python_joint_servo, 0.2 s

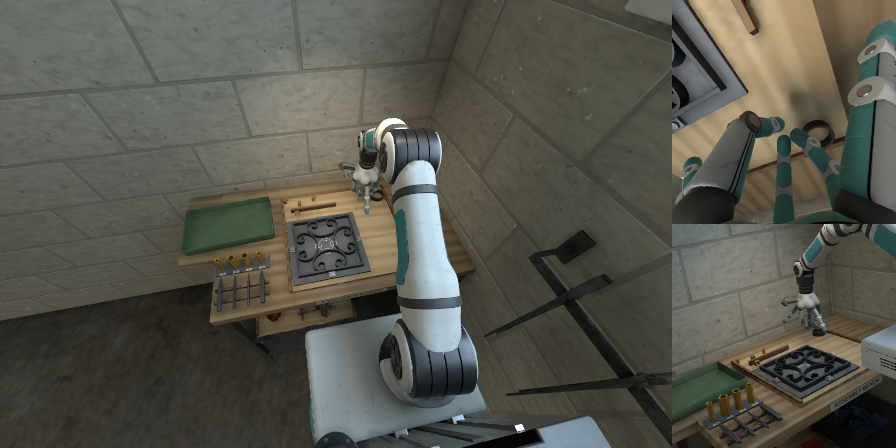R joints 7 56 70 0 54 73, 721 -75 92, 0 0 -100, 17 -98 0, 13, tips 0 -13 145, 112 -37 130, 10 13 146, -8 12 146, -112 -37 129. Torso joints 777. Base. Camera 17 173 855, 59 -11 -80, -18 -98 0
arm.servo_j([0.115, 0.970, 1.230, 0.003, 0.941, 1.278])
arm.gripper.move(0.013)
arm.move_thumb(0.000, -0.013, 0.145)
arm.move_index(0.112, -0.037, 0.130)
arm.move_middle(0.010, 0.013, 0.146)
arm.move_ring(-0.008, 0.012, 0.146)
arm.move_little(-0.112, -0.037, 0.129)
torso.move(0.777)
base.move(0.000, 0.000, 0.000)

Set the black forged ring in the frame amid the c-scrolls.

arm.servo_j([0.158, 1.027, 1.128, 0.002, 0.980, 1.170])
arm.gripper.move(0.000)
arm.move_thumb(0.000, -0.006, 0.142)
arm.move_index(0.105, -0.034, 0.136)
arm.move_middle(0.006, 0.008, 0.143)
arm.move_ring(-0.005, 0.007, 0.143)
arm.move_little(-0.106, -0.034, 0.135)
